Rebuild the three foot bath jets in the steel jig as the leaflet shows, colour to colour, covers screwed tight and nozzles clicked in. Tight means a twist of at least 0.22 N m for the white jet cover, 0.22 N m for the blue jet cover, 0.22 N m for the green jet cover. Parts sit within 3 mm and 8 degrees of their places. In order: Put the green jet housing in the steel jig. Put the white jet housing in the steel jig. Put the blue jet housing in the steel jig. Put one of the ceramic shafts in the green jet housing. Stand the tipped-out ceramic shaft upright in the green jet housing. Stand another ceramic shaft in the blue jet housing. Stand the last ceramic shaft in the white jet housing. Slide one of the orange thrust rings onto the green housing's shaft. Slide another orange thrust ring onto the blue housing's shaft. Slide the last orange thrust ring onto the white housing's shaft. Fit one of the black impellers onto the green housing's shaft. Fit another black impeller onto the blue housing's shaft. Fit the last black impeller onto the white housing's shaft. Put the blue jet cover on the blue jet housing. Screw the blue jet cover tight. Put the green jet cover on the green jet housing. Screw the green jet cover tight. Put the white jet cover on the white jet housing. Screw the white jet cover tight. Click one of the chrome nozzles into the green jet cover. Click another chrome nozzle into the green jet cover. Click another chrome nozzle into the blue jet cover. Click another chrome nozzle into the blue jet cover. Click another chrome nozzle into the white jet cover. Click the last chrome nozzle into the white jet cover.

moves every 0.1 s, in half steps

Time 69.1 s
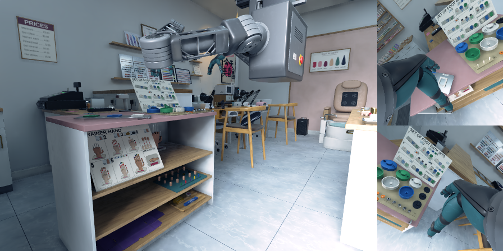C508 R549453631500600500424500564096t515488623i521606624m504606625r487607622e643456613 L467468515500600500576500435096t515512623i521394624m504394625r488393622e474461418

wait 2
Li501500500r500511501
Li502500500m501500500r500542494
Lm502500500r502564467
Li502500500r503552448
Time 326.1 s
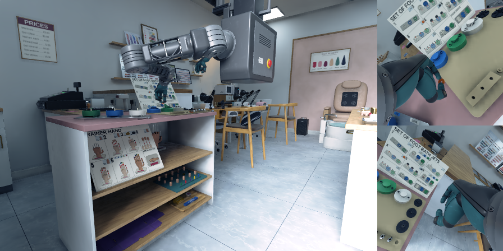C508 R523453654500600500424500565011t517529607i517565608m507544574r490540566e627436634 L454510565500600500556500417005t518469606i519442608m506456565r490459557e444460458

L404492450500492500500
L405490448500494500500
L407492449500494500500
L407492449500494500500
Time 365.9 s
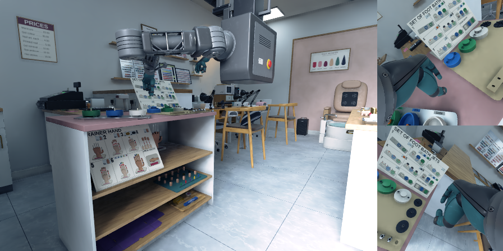C508 R523453654500600500424500565011t517529607i517565608m507544574r490540566e627436634 L442494554505600505548502412015t515474625i516432625m506456574r490460566e446451439

R500476500e502474501 L500476500e501476498
R500466500e502466501 L500464500e501464498
R500454500e500458500 L500454500e500456500
R500448500e498456501 L500450500e500458500
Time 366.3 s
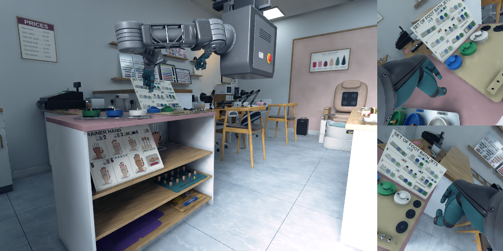C508 R523445654500600500424500565011t517529607i517565608m507544574r490540566e627428634 L442486554505600505548502413016t515475624i516432625m506456574r490460566e446444439

R500450500e498456501 L500450500e500458500
R500454500e500456500 L500452500e500454500
R500456500e500456500 L500458500e500456500
R500458500e500456500 L500460500e500458500
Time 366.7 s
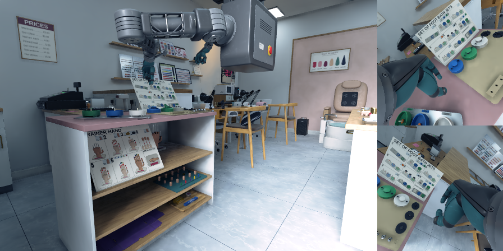C508 R523434654500600500424500565011t517529607i517565608m507544574r490540566e627418634 L442476554505600505548502413016t515475624i516432625m506456574r490460566e446434439

R500460500e500458500 L500458500e500458500
R500460500e500458500 L500458500e500458500
R500458500e500458500 L500458500e500458500
R500458500e500458500 L500458500e500456500
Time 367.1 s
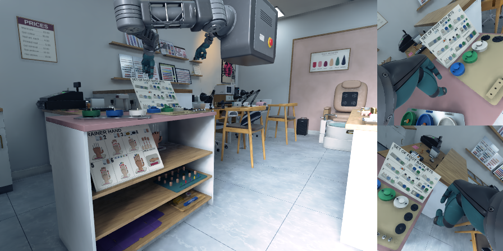C508 R523425654500600500424500565011t517529607i517565608m507544574r490540566e627409634 L442466554505600505548502413016t515475624i516432625m506456574r490460566e446425439

R500456500e500458500 L500458500e500456500
R500458500e500458500 L500458500e500458500
R500460500e500458500 L500460500e500460500
R500468500e502460499 L500468500e500462500
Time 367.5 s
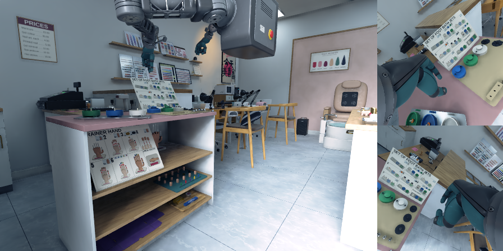C508 R523416654500600500424500565011t517529607i517565608m507544574r490540566e627400634 L442457554505600505548502413016t515475624i516432625m506456574r490460566e446415439

R500480500e504470499 L500480500e501470498
R500492500
L500498500
hold
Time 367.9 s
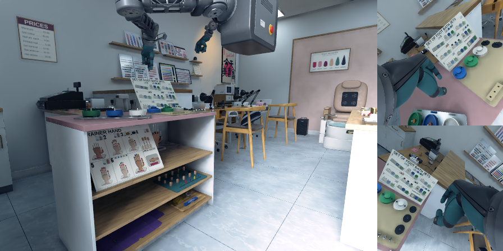C508 R523414654500600500424500565011t517529607i517565608m507544574r490540566e627396634 L442455554505600505548502413016t515475624i516432625m506456574r490460566e446412439

hold
hold
B500500499
B500500492
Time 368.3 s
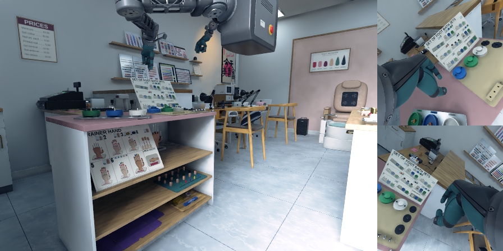C508 R523414654500600500425500566011t517529607i517565608m507544574r490540566e628396634 L442455555505600505548502412016t515475624i516432625m506456574r490460566e446412439

B500500480
B500500466
B500500454
B500500444
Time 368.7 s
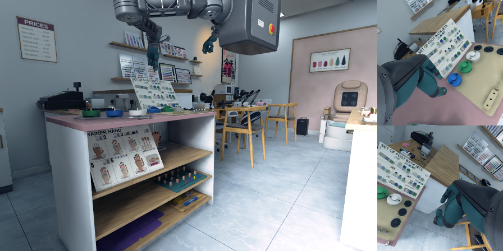C508 R537413658500600500431500572011t517529607i517565608m507544574r490540566e640396628 L447455566506600505540502408016t515475624i516432625m506456574r490460566e441412452

B500500436
B500500430
B500500427
B500500426
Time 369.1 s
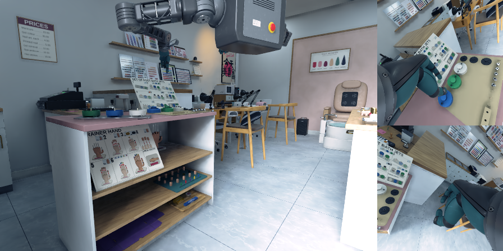C508 R575413662500600500450500587011t517529607i517565608m507544574r490540566e664396611 L466455594507600503517502401016t515475624i516432625m506456574r490460566e433412480

B500500428
B500500432
B500500439
B500500449
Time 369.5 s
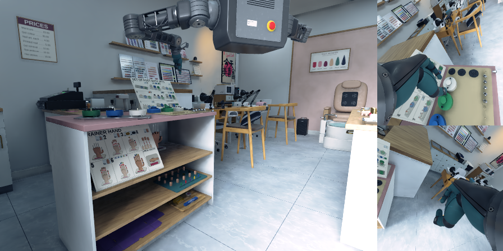C508 R606413658500600500468500595011t517529607i517565608m507544574r490540566e685396590 L486455613507600502497502400016t515475624i516432625m506456574r490460566e431412509

B500500460
B500500471
B500500484
hold
